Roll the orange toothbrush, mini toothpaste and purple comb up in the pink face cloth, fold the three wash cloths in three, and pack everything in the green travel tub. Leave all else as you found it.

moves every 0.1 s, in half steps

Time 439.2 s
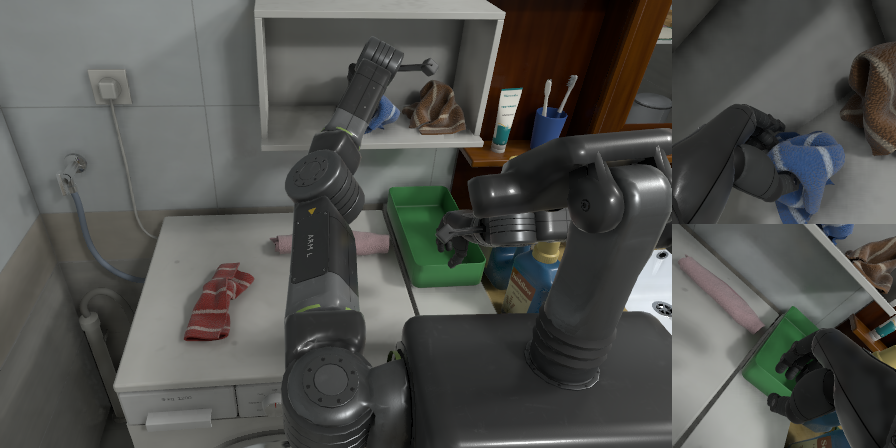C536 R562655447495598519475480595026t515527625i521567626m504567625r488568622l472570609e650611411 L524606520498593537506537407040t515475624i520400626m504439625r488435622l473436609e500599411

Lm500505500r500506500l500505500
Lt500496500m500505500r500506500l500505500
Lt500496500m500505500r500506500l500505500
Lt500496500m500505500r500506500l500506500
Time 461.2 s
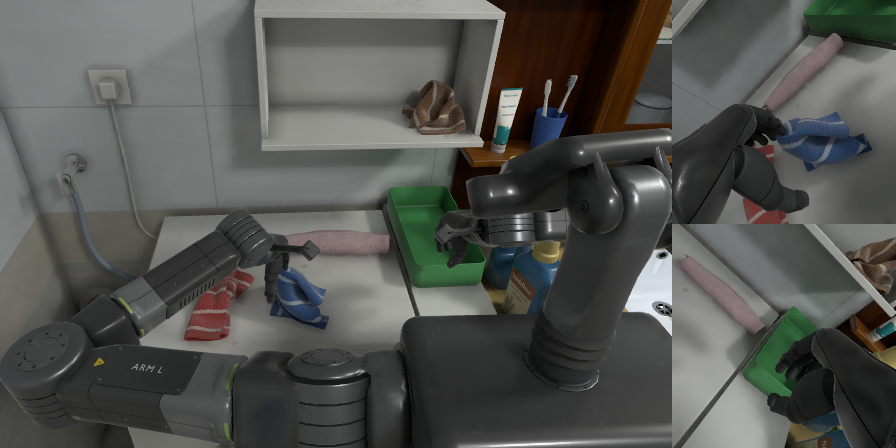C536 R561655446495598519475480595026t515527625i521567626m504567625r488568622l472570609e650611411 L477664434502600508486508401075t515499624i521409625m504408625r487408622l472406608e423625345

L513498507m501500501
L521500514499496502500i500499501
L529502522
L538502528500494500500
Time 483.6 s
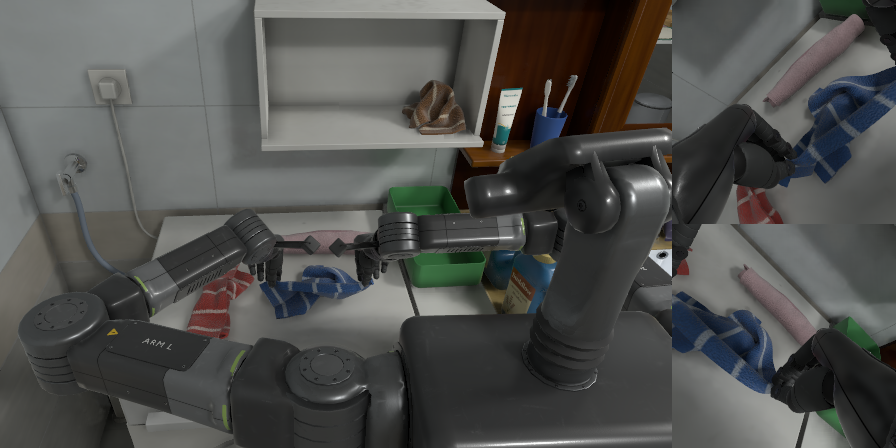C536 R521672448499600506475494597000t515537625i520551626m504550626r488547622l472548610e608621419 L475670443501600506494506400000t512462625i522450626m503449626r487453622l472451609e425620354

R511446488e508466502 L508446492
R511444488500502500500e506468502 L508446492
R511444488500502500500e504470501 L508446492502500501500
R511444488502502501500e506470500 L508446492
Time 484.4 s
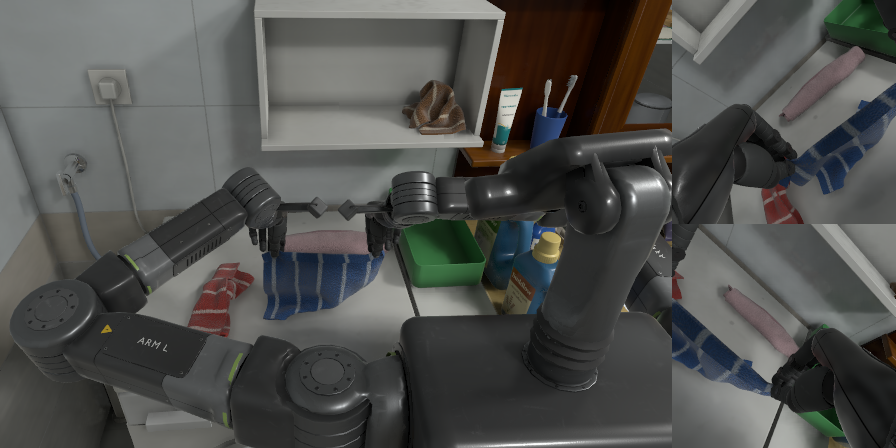C536 R525649444498600507478493597000t515537625i520551626m504550626r488547622l472548610e611608419 L477648441500600507494507400000t512462625i522450626m503449626r487453622l472451609e425616354

R509446490 L506446491
R509444488500502500500 L507446489e501480502
R509444488 L507446489
R509446488502502501500 L508450492
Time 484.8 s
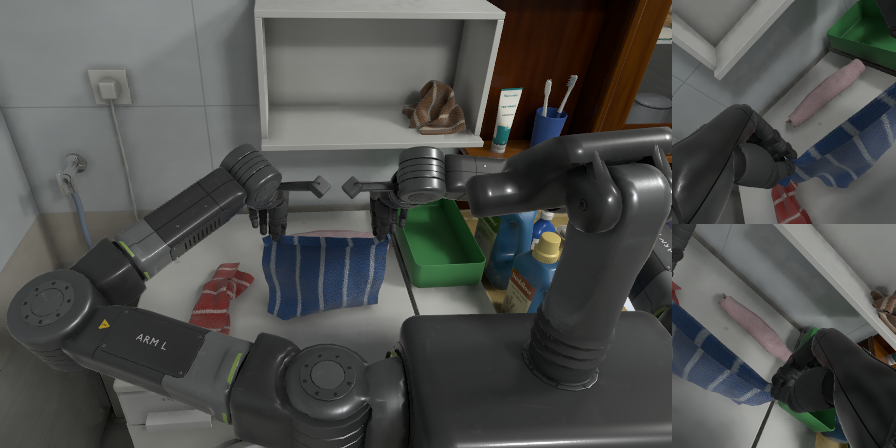C536 R526638442498600507479493597000t515537625i520551626m504550626r488547622l472548610e612602418 L478638439500600507494507400000t512462625i522450626m503449626r487453622l472451609e425612355

R509454490 L508456492500500500500
R506464491 L506464493
R505478495e499482496 L503478495
R503488497 L503488497e498496499
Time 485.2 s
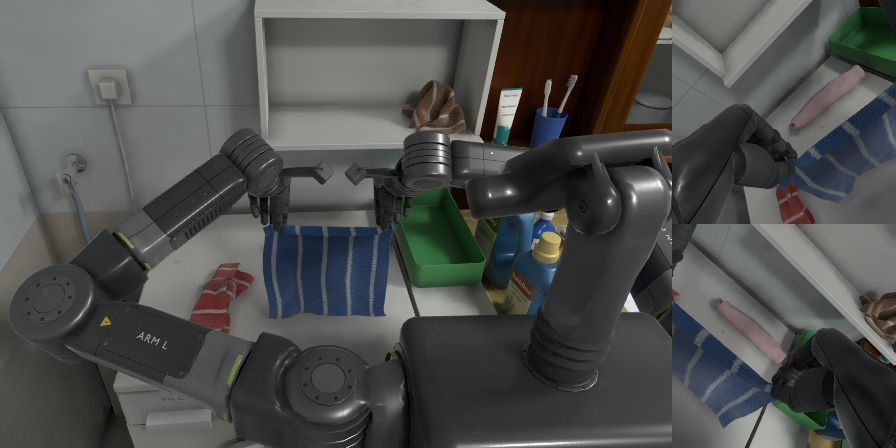C536 R527632441498600508479492597000t515537625i520551626m504550626r488547622l472548610e612598418 L479632438500600507494507400000t512462625i522450626m503449626r487453622l472451609e426611356

L502494499
hold
hold
hold
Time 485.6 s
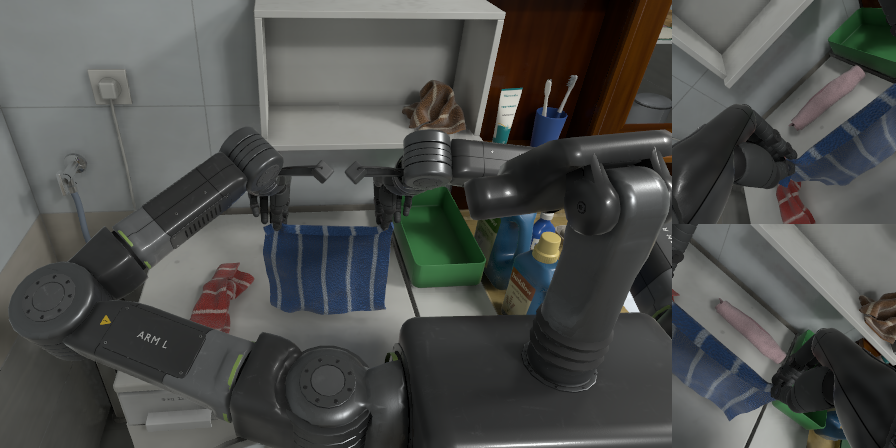C536 R527632441498600508479492597000t515537625i520551626m504550626r488547622l472548610e612597418 L479632438500600507494507400000t512462625i522450626m503449626r487453622l472451609e426610356

hold
R505498497
hold
R504498499
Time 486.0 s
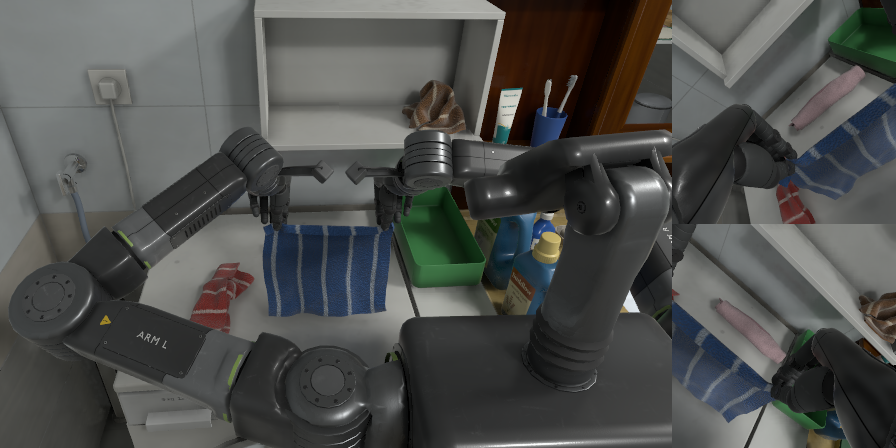C536 R527632441498600508479492597000t515537625i520551626m504550626r488547622l472548610e612597418 L479632438500600507494507400000t512462625i522450626m503449626r487453622l472451609e426610356

hold
hold
hold
hold
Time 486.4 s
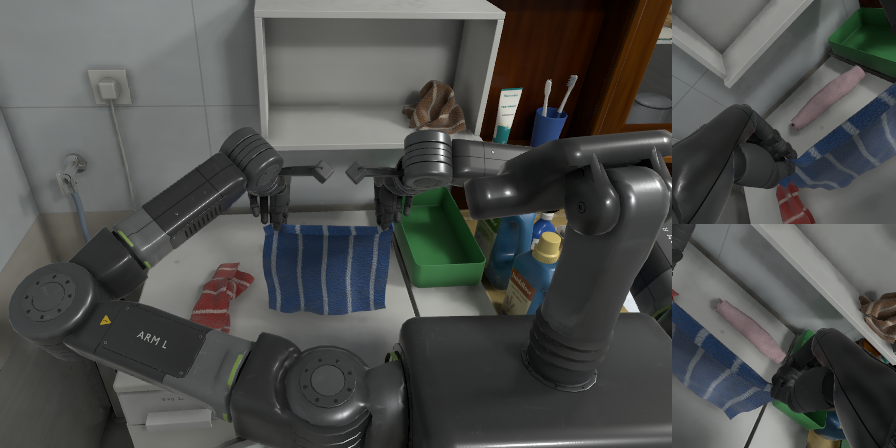C536 R527632441498600508479492597000t515537625i520551626m504550626r488547622l472548610e612597418 L479632438500600507494507400000t512462625i522450626m503449626r487453622l472451609e426610356

hold
hold
hold
hold
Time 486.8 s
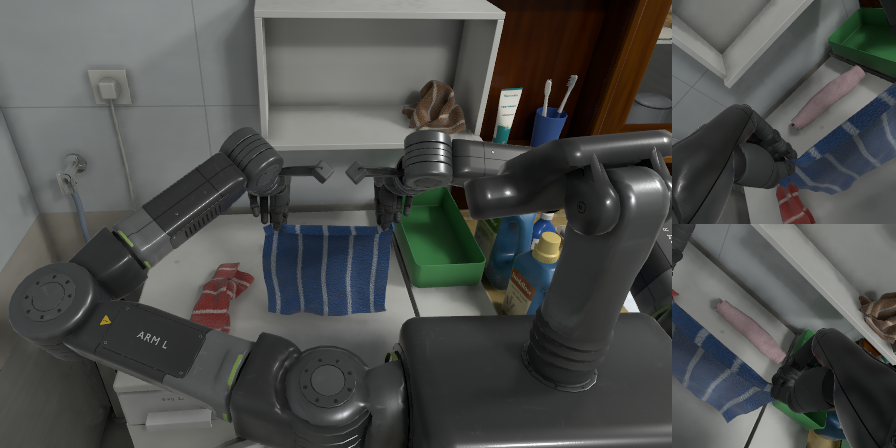C536 R527632441498600508479492597000t515537625i520551626m504550626r488547622l472548610e612597418 L479632438500600507494507400000t512462625i522450626m503449626r487453622l472451609e426610356

hold
hold
hold
hold
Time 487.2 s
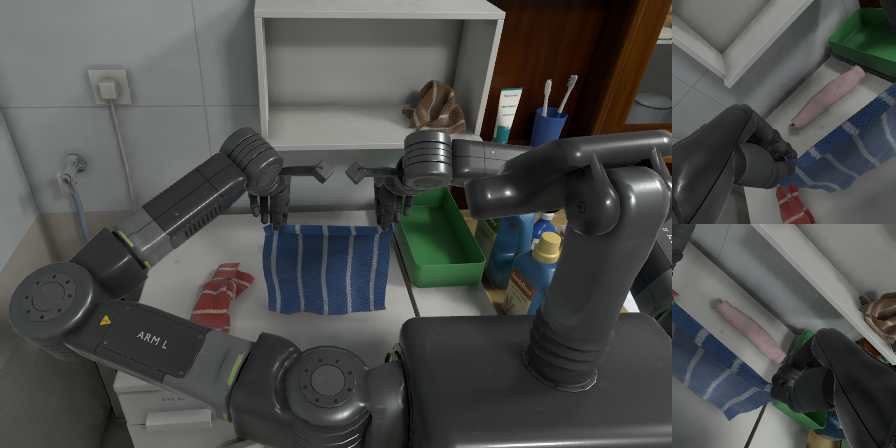C536 R527632441498600508479492597000t515537625i520551626m504550626r488547622l472548610e612597418 L479632438500600507494507400000t512462625i522450626m503449626r487453622l472451609e426610356

hold
hold
hold
hold
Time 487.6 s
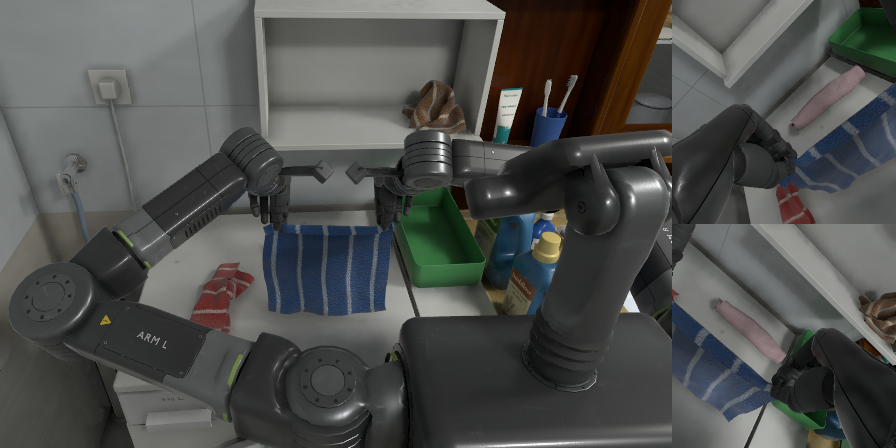C536 R527632441498600508479492597000t515537625i520551626m504550626r488547622l472548610e612597418 L479632438500600507494507400000t512462625i522450626m503449626r487453622l472451609e426610356

hold
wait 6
R502502499 L502502499
R502508501 L502506501
R503518503501500498500 L501516504
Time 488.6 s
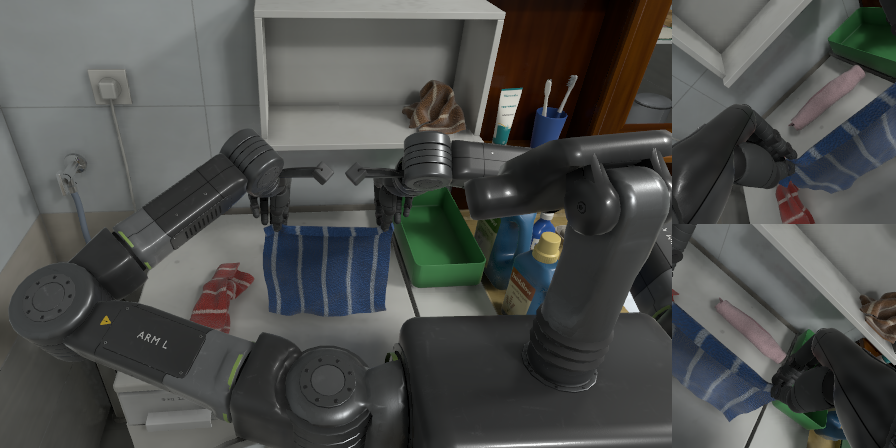C536 R527633441498600508479492597000t515537625i520551626m504550626r488547622l472548610e612598418 L479633438500600508494508400000t512462625i522450626m503449626r487453622l472451609e426610356

R502526507 L500524508
R502534515 L500534515
R500536523498500499500 L501536521499500502500
R501536529496500499500 L501536527498500501500
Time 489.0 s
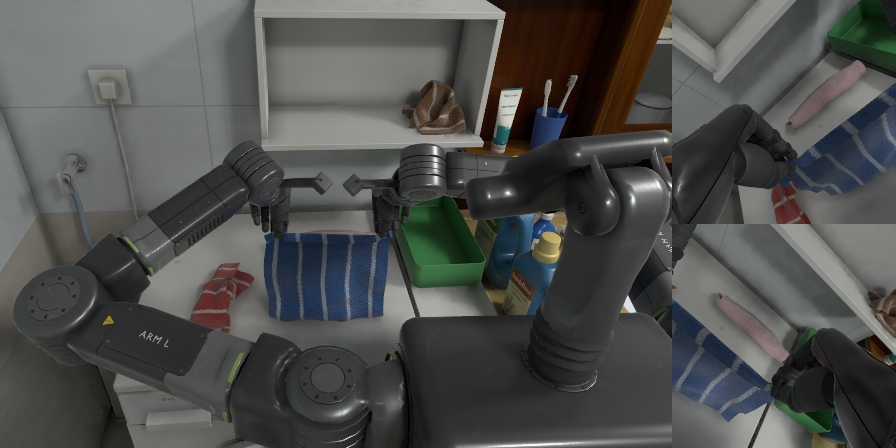C536 R527639444499600507479493597000t515537625i520551626m504550626r488547622l472548610e612602418 L479639442500600507494507400000t512462625i522450626m503449626r487453622l472451609e426612357

R501534535496500499500 L502534533496500501500
R501532537 L501532537
R501530537498500501500 L500530539498500499500
R503528538496500501500 L501528537496500499500
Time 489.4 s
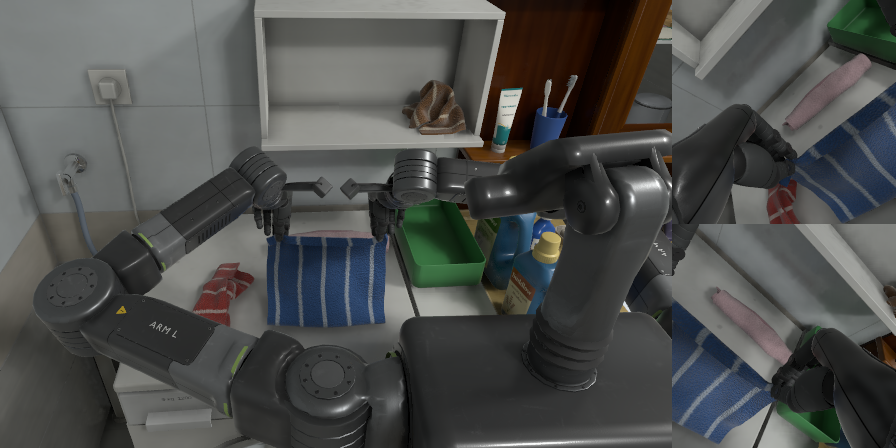C536 R526647452500600505479495598000t515537625i520551626m504550626r488547622l472548610e611607419 L479647450500600504494504400000t512462625i522450626m503449626r487453622l472451609e428614363

R502528540 L500528539
R502528542498500499500e492512500 L500528539498500501500
R500528539496500499500 L498528539498500501500
R500526539 L500526539498500501500
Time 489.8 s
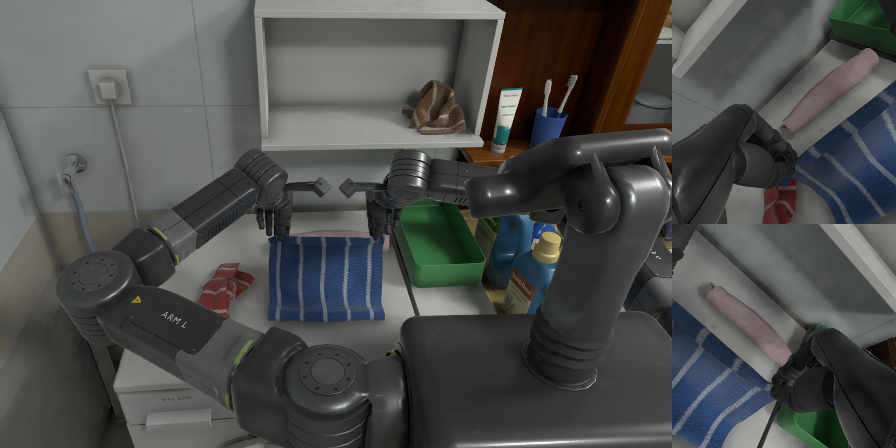C536 R526653461500600502479499598000t515537625i520551626m504550626r488547622l472548610e609610419 L478653458500600501494501400000t512462625i522450626m503449626r487453622l472451609e431616369

R500530539498500501500 L500528539496500499500
R500530539 L501528537498500499500
R503530538500502500500 L501530537
R501530535 L499530537
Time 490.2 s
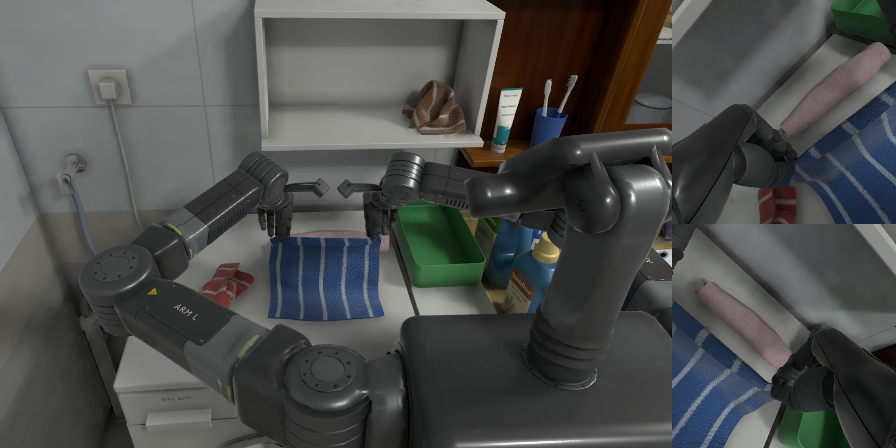C536 R525660470500600500479500598000t515537625i520551626m504550626r488547622l472548610e606614419 L478660467500600499494499400000t512462625i522450626m503449626r487453622l472451609e435619376

R499530537 L499530537e518508525
R501532537 L499532535e518504525
R501532535 L501532535e520508526
R501532535502500501500 L499530535504500501500e519516522
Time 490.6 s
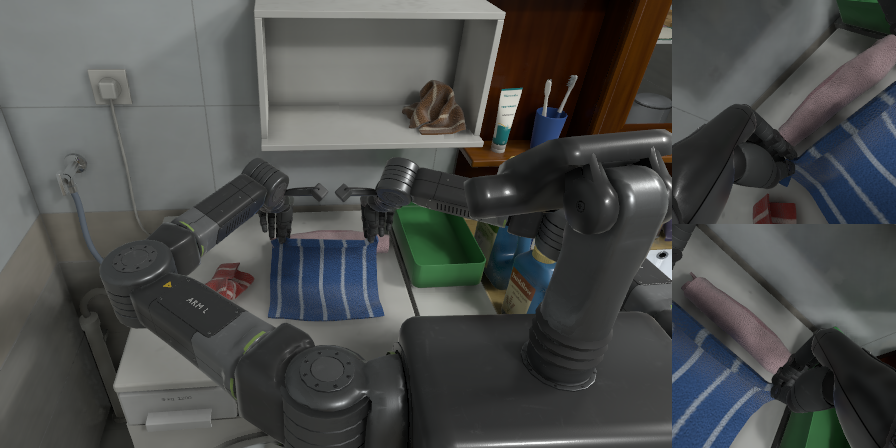C536 R525668478500600500479500598000t515537625i520551626m504550626r488547622l472548610e602619419 L477668475500600499494499400000t512462625i522450626m503449626r487453622l472451609e439620381

R502530533504500501500 L500528533506500502500
R501526527506500500500 L501526529506500500500
R502520523508500500500 L500522523506500500500
R500514515 L500512515506500502500
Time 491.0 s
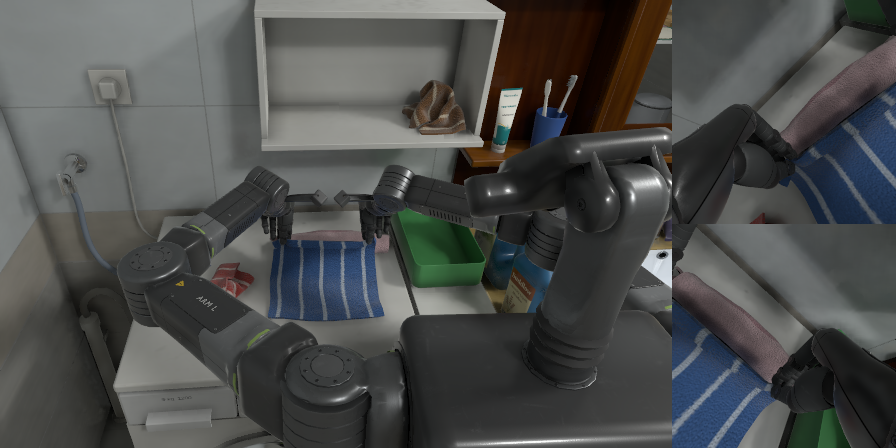C536 R524674485500600503479497598000t515537625i520551626m504550626r488547622l472548610e598622418 L477674482500600503494503400000t512462625i522450626m503449626r487453622l472451609e442624384

R502506507504500501500 L500506506
R503502503 L501502502502500501500
hold
hold
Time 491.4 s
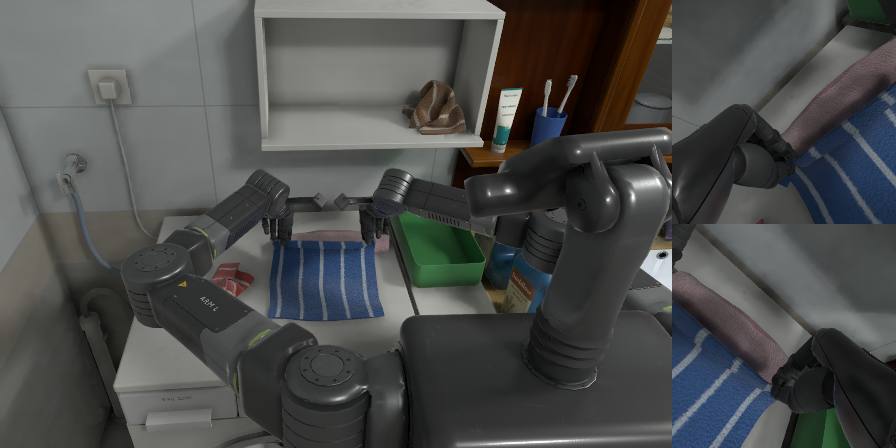C536 R524675486500600505479495598000t515537625i520551626m504550626r488547622l472548610e598623417 L477675483500600505494505400000t512462625i522450626m503449626r487453622l472451609e443625385

hold
R503496497
hold
L503496497
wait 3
R502498492504500501500 L500496492504500501500
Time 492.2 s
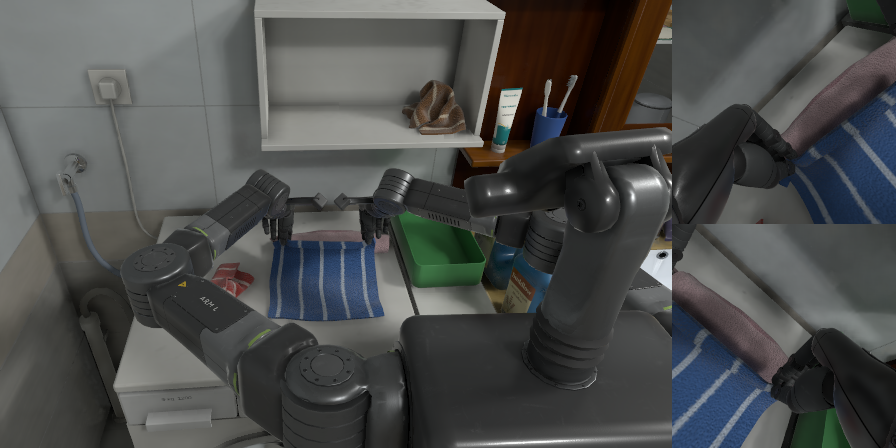C536 R524675486500600505479495598000t515537625i520551626m504550626r488547622l472548610e598623418 L477675483500600505494505400000t512462625i522450626m503449626r487453622l472451609e443625385

R502500484508500500500 L500498484508500500500
R505502474512500501500 L501500473512500501500
R505502466516500502500e530500506 L500502467516500502500
R506506462518500501500e530500504 L501506463518500501500
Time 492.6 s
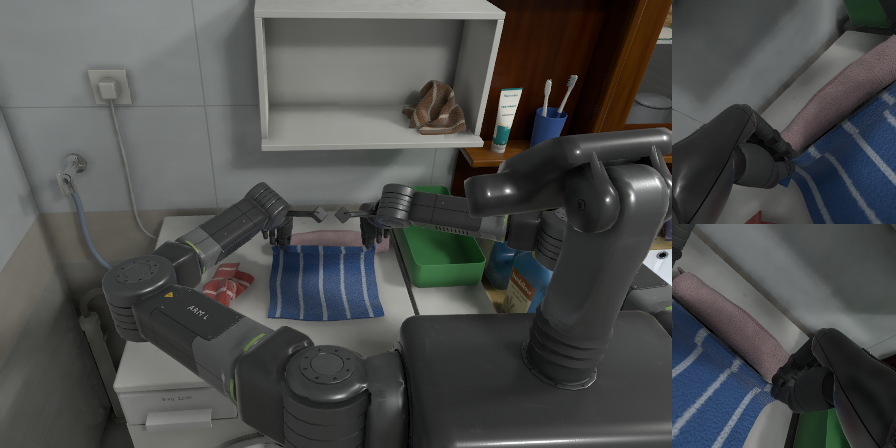C536 R525676481499599515479485597000t515537625i520551626m504550626r488547622l472548610e603623418 L477676478499599515494515401000t512462625i522450626m503449626r487453622l472451609e438626379

R506510462518500501500 L502510461518500501500
R505514466516500500500 L501512465518500501500
R504518468516500500500 L502516468516500500500
R504520468516500500500 L502520469515500500500
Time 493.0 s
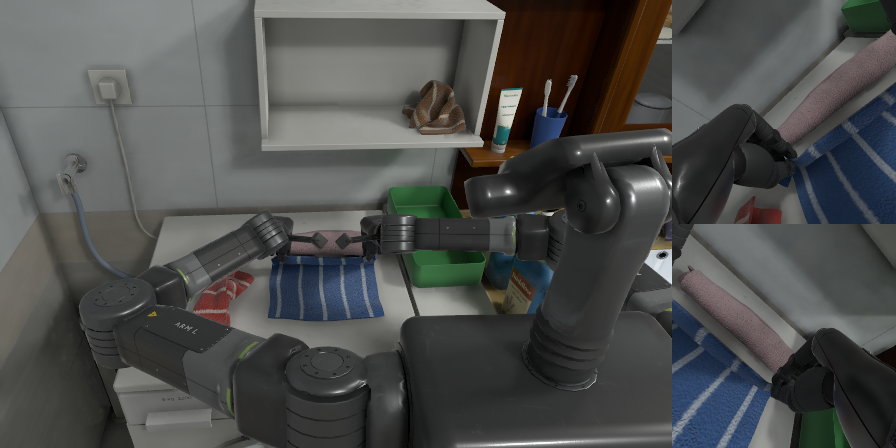C536 R525679475498596528479473594000t515537625i520551626m504550626r488547622l472548610e607625419 L477679472499596527494527404000t512462625i522450626m503448627r487453622l472451609e433629370

R504522470514500502500 L502522469514500502500
R505522474508500500500 L503522472
R504526476 L502524476
R503526480498500499500e499510498 L503526480498500499500
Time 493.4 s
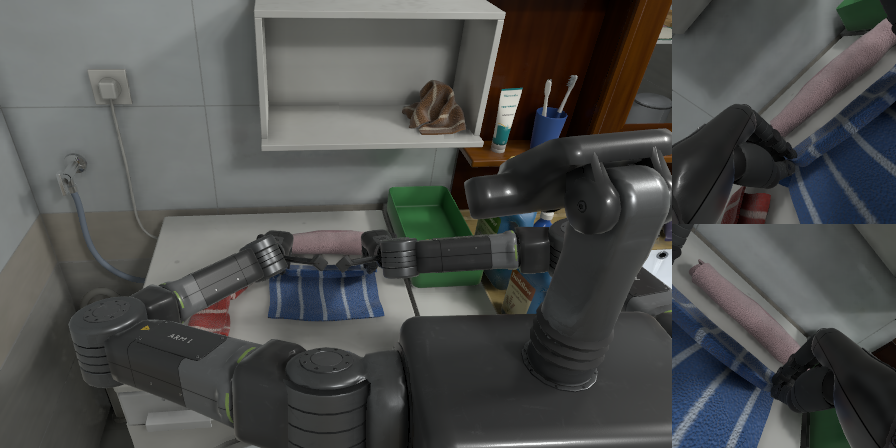C536 R525685470498595532479468592000t515537625i520551626m504550626r488547622l472548610e609630418 L477684467498595532494532405000t512462625i522450626m503448627r487453622l472451609e431632365

R504526485496500501500e496506499 L503526482496500499500
R503518488496500499500e499510498 L501518488496500501500
R503512490496500499500e499508498 L500512492
L502504494
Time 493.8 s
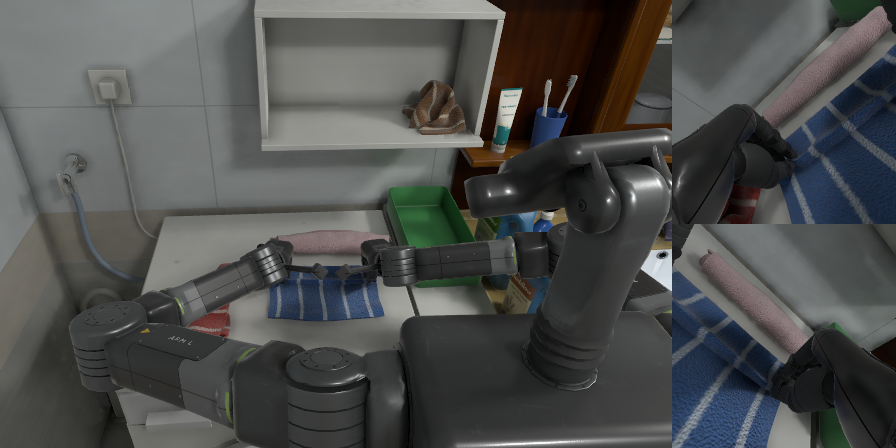C536 R525689467498595530479471593000t515537625i520551626m504550626r488547622l472548610e609631418 L477688465498596530494529405000t512462625i522450626m503448627r487453622l472451609e431633364

R502500499 L501500496
hold
hold
R502498499498500501500r500501500l500501500 L501496498498500499500t505475490i498514494
R503496497496500501500t502517494i500494498m500500498r499506500l499505500 L502496499494500498500t504484494i499507497m501502497r500495500l499495501
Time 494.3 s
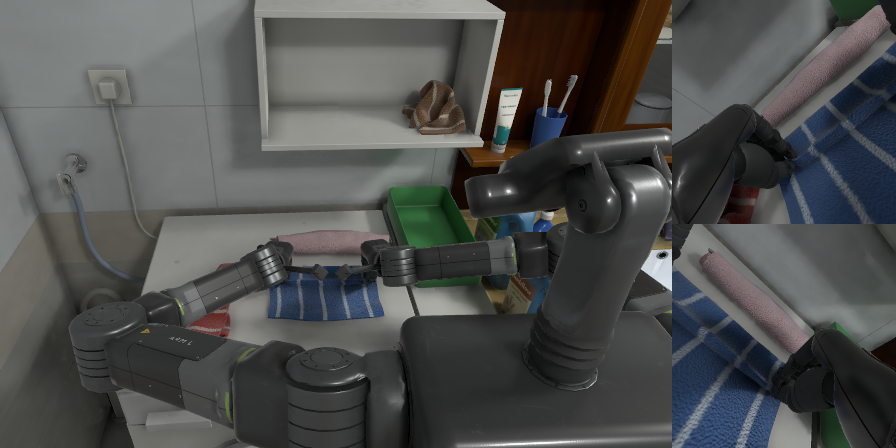C536 R525689467498596529479471593000t515537625i520551626m504550626r488547622l472549610e609631418 L477689464498596529494529404000t512462625i522450626m503448627r487453622l472451609e431633364

R505496497492500500500t501500498i501507500m500511500r499515501l498516501 L502496499492500500500t503501498i499492500m501490499r500487500l499486501
R503496497490500499500t500489499i501515500m500514500r500518500l500522501 L503494497490500499500t503512500i499484501m501487500r499477502l500479500
R502496499490500499500t500486499i500517500m500517500l501515500 L501494496490502499500t503516500i499483500m501484500r500482501
R499494496490500499500t500485500i500516499r501508499 L503494497490502499500t502515501i499485499m501489500r500490499l501491499
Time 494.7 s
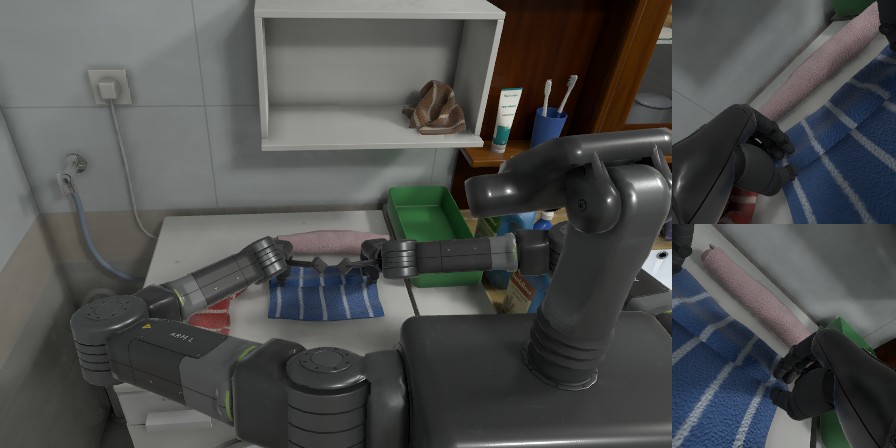C536 R526689467498597523479478595018t515530624i521563626m504563626r487564622l471568610e609631418 L477688464499597522494522403018t515470624i521436626m504436626r487433623l472432610e431632366

R501494496490500499500t500494500i500507499r500506500l501504499 L503496497490500499500t500507500i500494499m500494499r501497498l501496499
R501494496490500499500m500501500r500504500l501503499 L502496499490500499500t500501500m500499499
R502496499490500499500i500499500 L502496499490500499500
R501496496490500499500 L503494497490500499500i500501500e505488514
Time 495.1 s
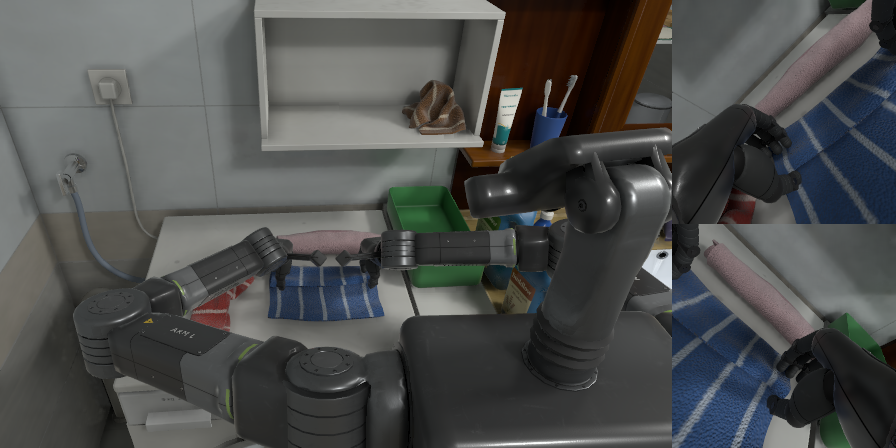C536 R526688466499599515479485597030t515524624i521570625m504569625r488569622l473571609e608630418 L477688463500599515494515401030t515476624i521430625m504431625r488431621l473428609e432630368

R503496497492500500500 L503494497492500500500
R502496499494500500500 L503496497494500500500
hold
hold
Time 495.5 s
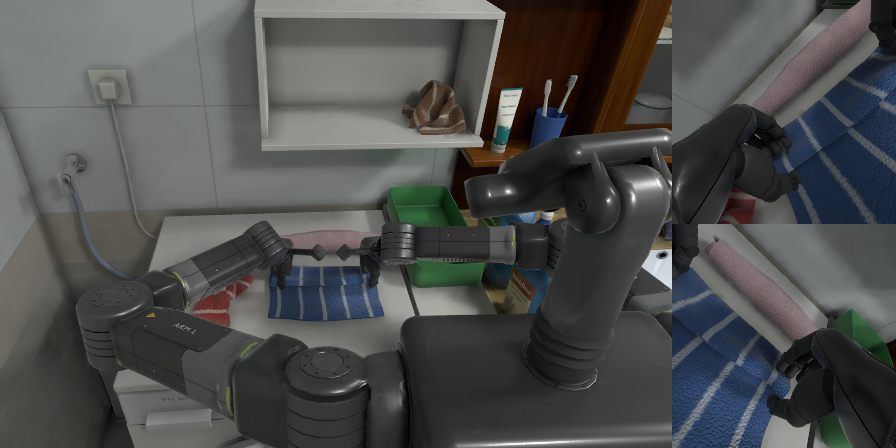C536 R526688466499599510479490597030t515524624i521569625m504569625r488569622l473571609e608629418 L477688463500599510494510401030t515475624i521431625m504431625r488430621l473428609e432629369

hold
R503498490498500499500 L502496492498500499500
R502498484 L502496486
R504498476498500499500 L502496478498500501500
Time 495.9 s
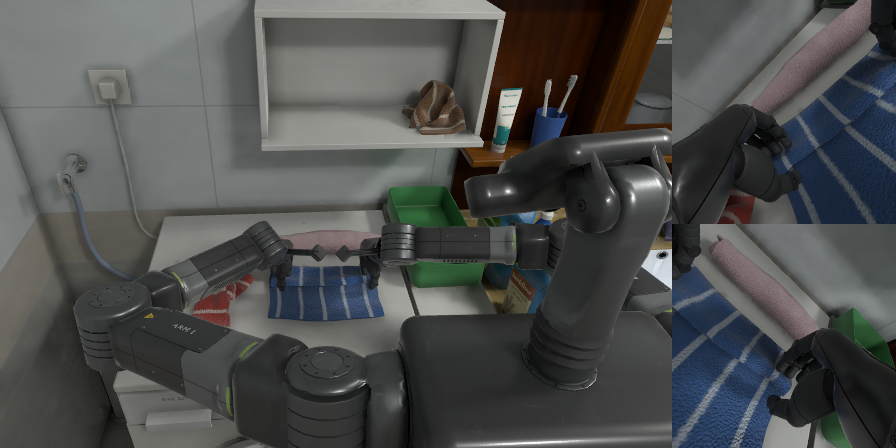C536 R526688464500600509479491597030t515524624i521569625m504569625r488569622l473571609e608629418 L477688461500600509494509401030t515475624i521431625m504431625r488430621l473428609e432629368

R504498468496500501500e506494502 L502498469496500501500
R503496466494500500500 L503496466494500500500
R505492466494500498500 L503494466
R504488468 L502488468496500499500
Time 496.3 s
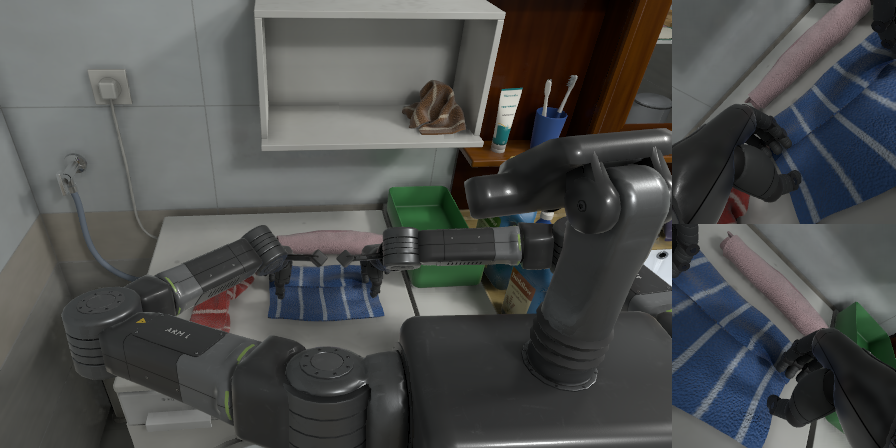C536 R526687457500600505479495598030t515524624i521569625m504569625r488569622l473571609e610629418 L478687454500600506494506400030t515475624i521431625m504431625r488430621l473428609e430628365

R502484469 L504484470498500499500
R502484469499502502500 L501484471500498500500
R502488468499506502500 L502488469500496500500
R501494465499508502500 L500494467500492500500
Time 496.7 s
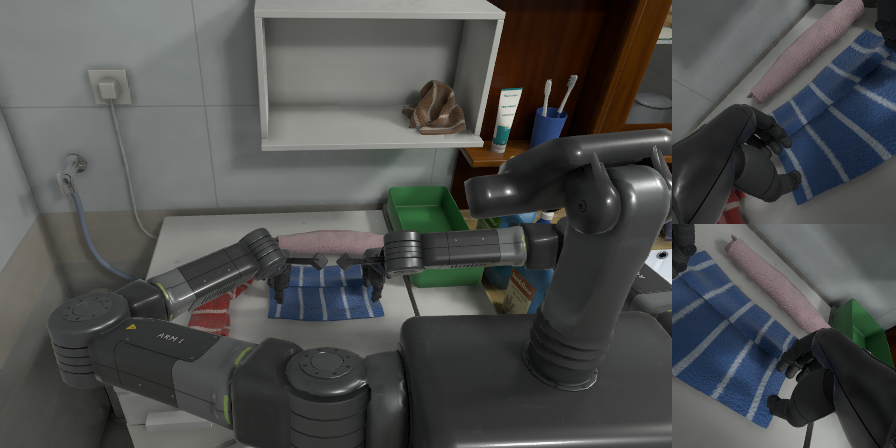C536 R526685451499600505482495598030t515524624i521569625m504569625r488569622l473571609e611628419 L478685448500600505496505400030t515475624i521431625m504431625r488430621l473428609e428626360

R499498465500508500500 L502498468500492500500
R499500473500506500500 L501500473498494499500
R501500482500504500500 L501498482498496499500
L501498490500496500500
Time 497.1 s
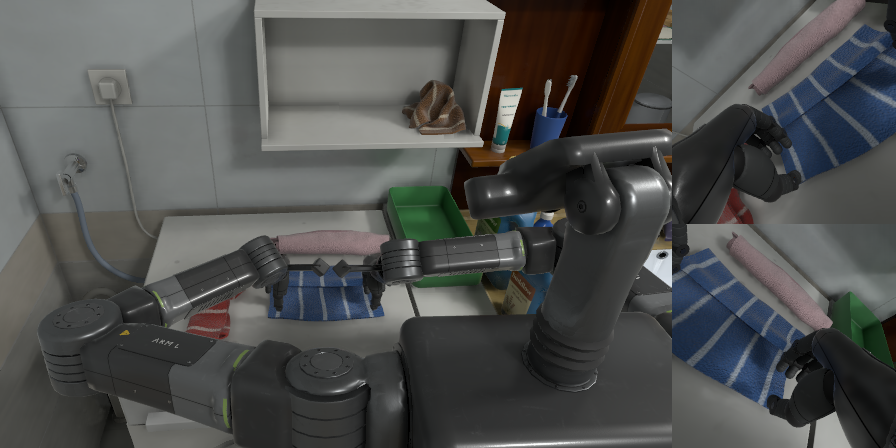C536 R526685446499600505486495599030t515524624i521569625m504569625r488569622l473571609e610629418 L477685443500600505501505400030t515475624i521431625m504431625r488430621l473428609e427626357

hold
hold
R501508498 L502506499
R501516498e494504498 L502516499
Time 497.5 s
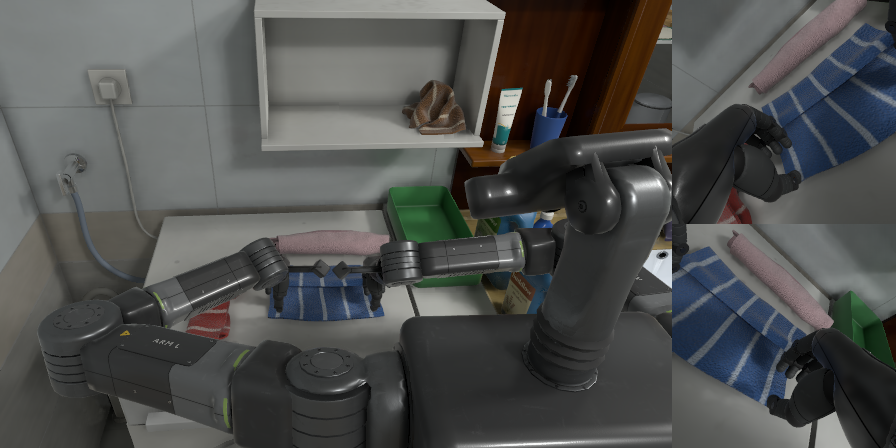C536 R526687446499600505486495599030t515524624i521569625m504569625r488569622l473571609e609630418 L477686443500600505501505400030t515475624i521431625m504431625r488430621l473428609e427626357

R501520498e494504498 L502520499
R501518498 L502520499
R501520498 L502520499
R500518500 L502518499
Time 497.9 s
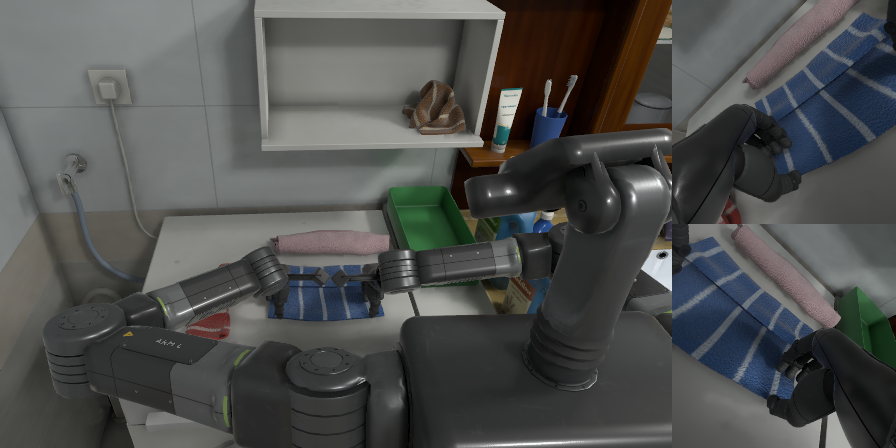C536 R525691446499600505486495599030t515524624i521569625m504569625r488569622l473571609e609631418 L477691443500600505501505400030t515475624i521431625m504431625r488430621l473428609e427628358

R502510501 L502510499
hold
R502502499m500501500 Lm500500501
hold
Rt500502500i500498500m500497500r500497500l500497500 Lt500498500i500502500m500502500r500502500l500503500
